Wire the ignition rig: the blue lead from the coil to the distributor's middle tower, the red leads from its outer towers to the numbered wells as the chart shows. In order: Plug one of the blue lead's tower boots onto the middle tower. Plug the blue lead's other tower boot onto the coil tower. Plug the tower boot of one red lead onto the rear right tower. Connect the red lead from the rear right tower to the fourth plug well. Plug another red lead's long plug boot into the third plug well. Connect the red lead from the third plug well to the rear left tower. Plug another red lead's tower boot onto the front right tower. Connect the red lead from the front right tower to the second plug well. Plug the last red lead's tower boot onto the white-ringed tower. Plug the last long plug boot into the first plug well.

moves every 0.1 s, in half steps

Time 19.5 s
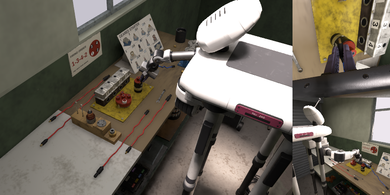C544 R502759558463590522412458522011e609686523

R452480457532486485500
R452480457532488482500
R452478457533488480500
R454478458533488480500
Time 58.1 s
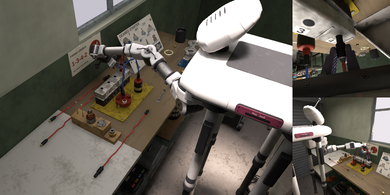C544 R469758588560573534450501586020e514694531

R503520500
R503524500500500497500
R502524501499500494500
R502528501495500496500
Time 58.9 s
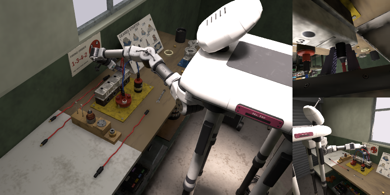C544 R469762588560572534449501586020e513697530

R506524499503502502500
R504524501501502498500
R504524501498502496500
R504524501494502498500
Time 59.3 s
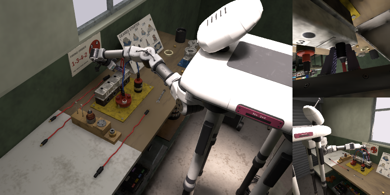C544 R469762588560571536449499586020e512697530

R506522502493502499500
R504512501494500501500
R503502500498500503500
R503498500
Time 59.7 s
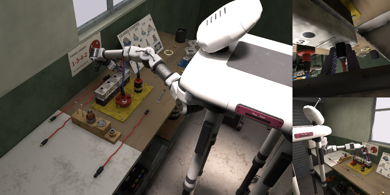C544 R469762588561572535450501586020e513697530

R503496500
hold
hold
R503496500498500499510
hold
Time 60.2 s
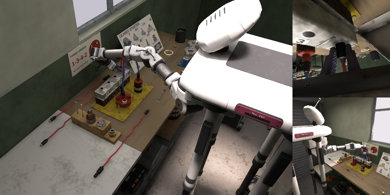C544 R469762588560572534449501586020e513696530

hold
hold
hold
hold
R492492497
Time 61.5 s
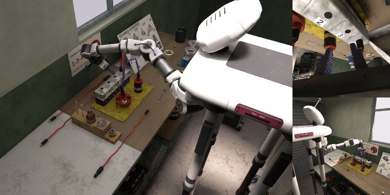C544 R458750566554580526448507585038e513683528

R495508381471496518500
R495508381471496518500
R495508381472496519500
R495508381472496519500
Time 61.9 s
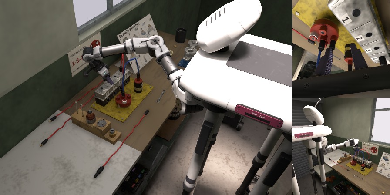C544 R457751538541591509443518580038e521681532

R496506379472496519500
R496506379474496520500
R496506382474494523500
R495506381474494523500
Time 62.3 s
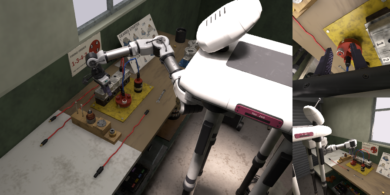C544 R456752517530595496438523575038e528683535

R495506381474494520500
R495506381475494521500
R495506381477494523500
R496506382476494524500
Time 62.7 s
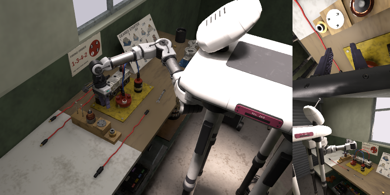C544 R455753492516597481430524567038e530688537

R496508382476494524500
R495510381477494525500
R495510381479496524500
R496512382480494525500
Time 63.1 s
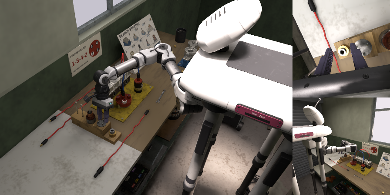C544 R455755465499594465423521560038e530696537

R497516385479494527500
R497520385479494527500
R497522388480496528500
R497526388481496531500
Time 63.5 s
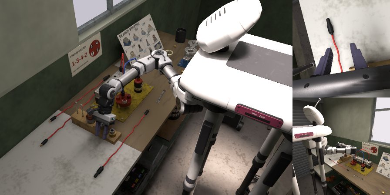C544 R454759441483586452417514554038e526705536

R497534391481496531500
R497540401482496529500
R497546416483496528500
R500548439488496521500
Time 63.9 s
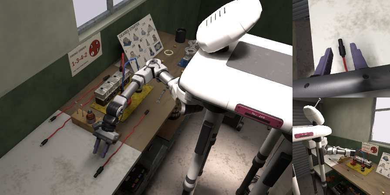C544 R453767420468574441414503551038e521719532

R501546463494498511500
R500532484
R500516497
hold
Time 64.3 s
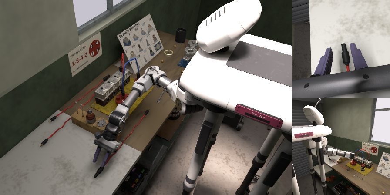C544 R454773415465571438413501550038e520726530

hold
hold
R499518504499500502492
R498536509
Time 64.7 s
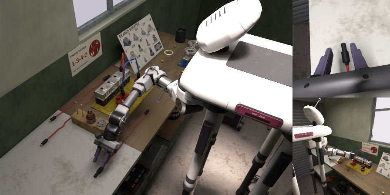C544 R454775416465570438413500550038e521727530

R498548509502502501500
R501550506
R502548501500500500500
R499540502
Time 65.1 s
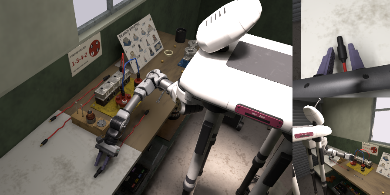C544 R453785417464570439414500551030e523732529

R500532500
R502524501
R500514500
hold
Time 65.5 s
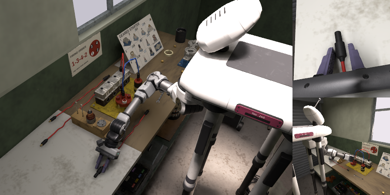C544 R454790417464570439414500550030e524735528

hold
R500498500500500500470
hold
R500500500
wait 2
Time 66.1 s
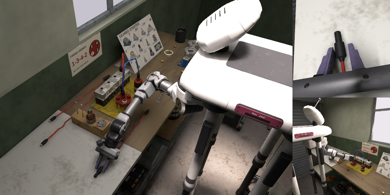C544 R453790417464570439414500550030e524735528

hold
hold
hold
hold
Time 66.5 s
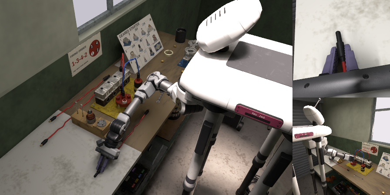C544 R453790417464570439414500550015e524735528

hold
R500496500
R501476506
R501452511
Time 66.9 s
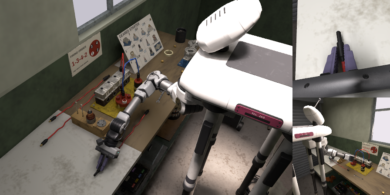C544 R453787418464570439414500550013e524734528

R500428526504500498500
R498416542511500493500
R498410557517500491500
R498412567520500488500
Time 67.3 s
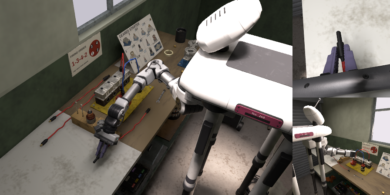C544 R453769427467577445414499551013e523718533

R499418576523500487500
R498424583524500486500
R499430591525500484500
R498436596526500483500
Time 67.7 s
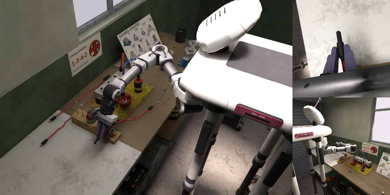C544 R453754445476588459414500550013e527697536

R499444601528500484500
R500452607529500482500
R499460614532502482500
R498468616532502482500
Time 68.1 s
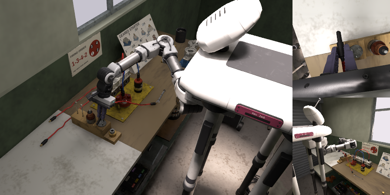C544 R453744467487597479414499551013e531682536

R498476618533500480500
R498482621533500480500
R500488622533500480500
R499494624533500480500e493476489
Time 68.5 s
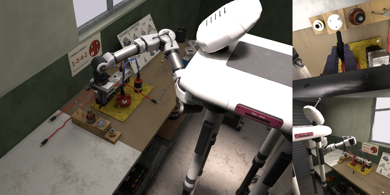C544 R453740492501600502414500550013e532672533

R499498624535500479500e487504497
R499504624536500480500e484506498
R499508624536500480500e481494492
R500508622536500480500e479486488
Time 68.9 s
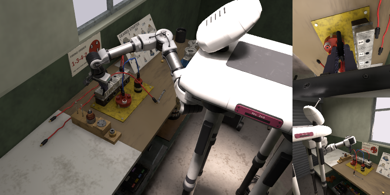C544 R453740517515596525414500550013e529672532

R500510622535500482500
R500514622535498482500
R504518623533498480500
R506520622533500480500
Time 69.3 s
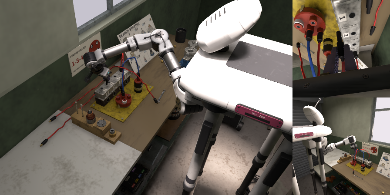C544 R453743542527584546414501550013e524671530

R511522618532500482500
R515526614530498485500
R524528605522498489500
R528530594513498493500
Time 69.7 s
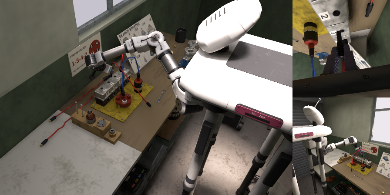C544 R457748565535572560414500551013e521674530

R528526571
R521518547
R511510524
hold
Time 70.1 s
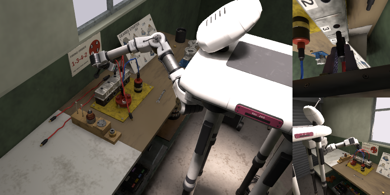C544 R460751574535571561413500550016e524676532

R500502500
hold
hold
R500506497
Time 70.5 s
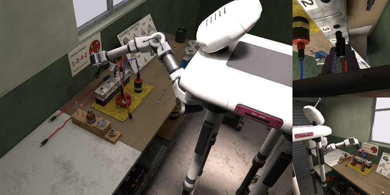C544 R460751574535571561413500550019e524676532

R498516496497500500500
R498522496496500499500
R500522497
R501520498
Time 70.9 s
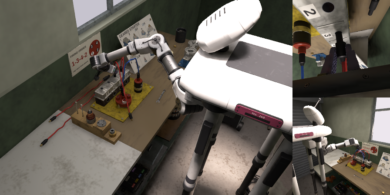C544 R460755573535572560413501550020e523679532

R500520500
R500520500
R500520500500500503500
R500524500502500501500
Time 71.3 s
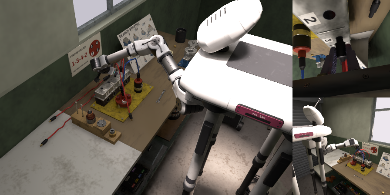C544 R460759573535572561414500550020e523680532

R500524500501500498500
R500524500498500496500
R500530503494500498500
R502534504492498501500
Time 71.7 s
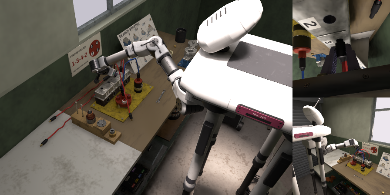C544 R460760573537570561414501550020e521682532

R503538505492498504500
R503526502496500505500
R503524502501500506500
R503524502500500503500
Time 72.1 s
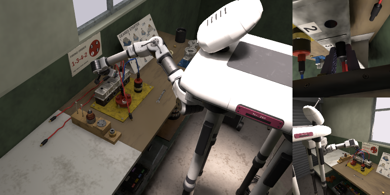C544 R460761573535571561413500550020e522683533

R502522501501500498500
R502522501500502497500
R502522504495502496500
R502516504494500498500
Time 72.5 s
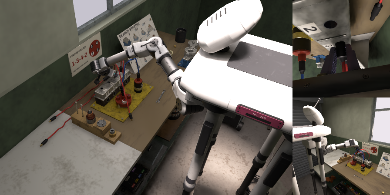C544 R460761573536571561413501550020e521683532

R502506501496500502500
R502500501
R502496501
hold
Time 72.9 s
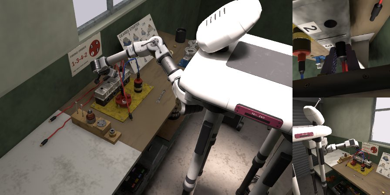C544 R460761573535572560413501550020e522682532

hold
R500496500500500500510
hold
hold
hold
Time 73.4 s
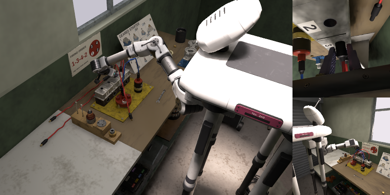C544 R460761573535572560413501550031e522682533

R501500498
hold
R498498496
R490482484
R479464468
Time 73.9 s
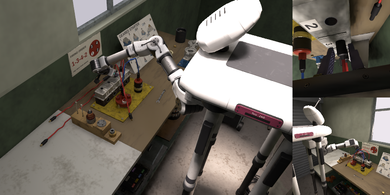C544 R460760572535572560413501550030e522681532

R463450450
R449450436498500499512
R434466425492498497500
R427488419487494494500
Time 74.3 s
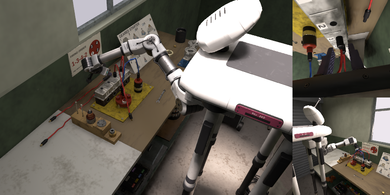C544 R450750559536573559413503549030e514677527

R431506410482492494500e441524471
R443514401479490494500
R462516393479490494500
R480514387479488494500
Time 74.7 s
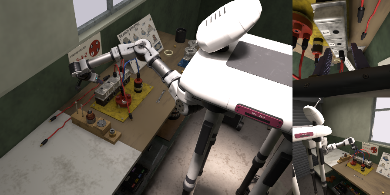C544 R439752542535578552411512543042e504681522

R500514385478488493500
R515512387477488494500
R533510391477488494500e507476498
R549510396477488494500e518470504
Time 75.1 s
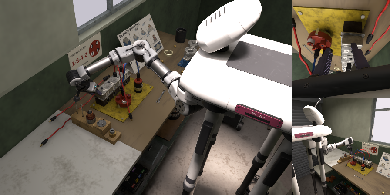C544 R441754515535584541408523530042e502680521

R567508405475488496500
R580510418475488496500
R592512435475486496500
R602516456475486496500
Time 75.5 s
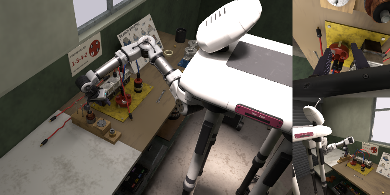C544 R456756498534589530406530517042e510677525

R608522486477486497500
R605528512478488498500
R593540531481490498500
R577546535486492499500
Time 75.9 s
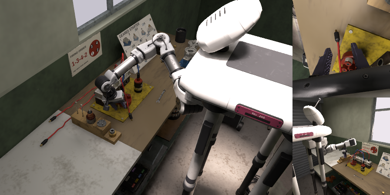C544 R477762499533592520406533503042e530679535

R552546528
R529538518
R512522507
hold
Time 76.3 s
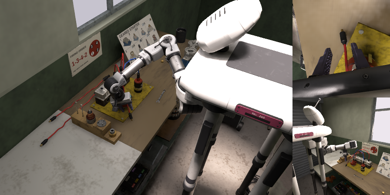C544 R485770503533593518406533500042e537682537

hold
R500502500500500500492
R500518503
R502538504498498499500
R506550505
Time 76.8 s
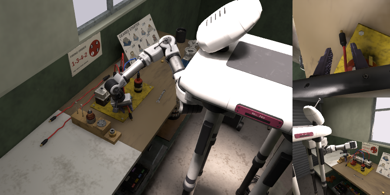C544 R485773504533593518406533500034e537684538

R509552505
R512546507
R513540506
R512530507
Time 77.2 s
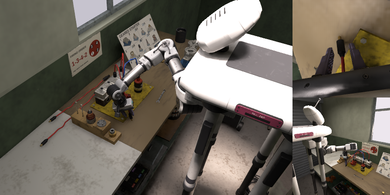C544 R487783505533593517406534499034e537689539

R509522505
R504512501
hold
hold
R499500502500500500466
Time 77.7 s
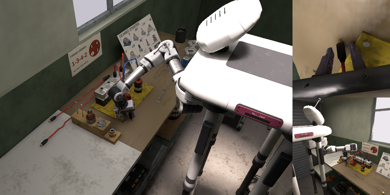C544 R488786505533593518406534499034e537691539

hold
R500500500
hold
hold
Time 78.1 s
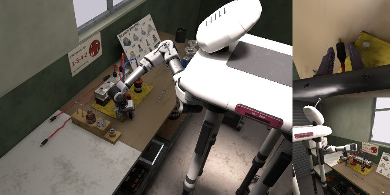C544 R488786505533593517406534499031e537691539

hold
hold
hold
R500496500
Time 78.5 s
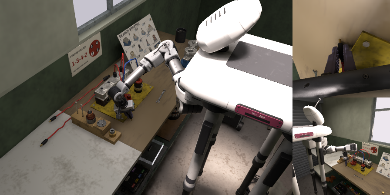C544 R488786505533593517406534499011e537691539

R496480492
R490458487e495484496
R476434481504504501500e489470494
R462418483509508502500
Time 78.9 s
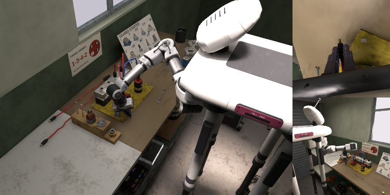C544 R487780504533593518406533500011e536687538

R446414488515512504500
R437418493519516505500
R437432499523520506500
R443446504527522508500
